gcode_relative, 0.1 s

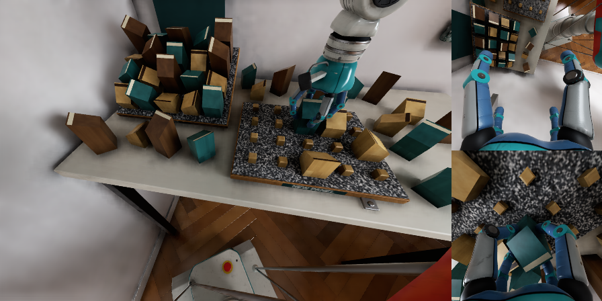R 343 -328 60, 0 0 -100, 85 -53 1, 40, tips 0 -26 123, 27 0 123, 0 27 123, -27 0 123. L 448 15 516, 0 0 -100, -89 -45 0, 126, tips 0 73 123, 73 0 123, 0 -73 123, -73 0 123. Base. Head -23 50. Camera 147 -30 282, 59 -25 -77, -39 -92 0

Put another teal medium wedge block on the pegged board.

T1 G91 G1 X-0.2 Y0.6 Z6.2 A0.0 B0.0 C0.0 S44.9
T1 M100 (thumb) 0.0 -1.2 0.3
T1 M100 (index) 1.7 0.0 0.2
T1 M100 (middle) 0.0 1.7 0.2
T1 M100 (ring) -2.0 0.0 0.2
